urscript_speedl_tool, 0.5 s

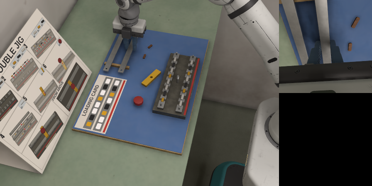R -62 955 1006, 0 100 0, 96 0 -27, 19. Camera 991, -2 77 63, 100 3 0

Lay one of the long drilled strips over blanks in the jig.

speedl(in_tool([0.000, 0.000, -0.044, 0.00, 0.00, 0.00]), a=5)
rq_move(255)
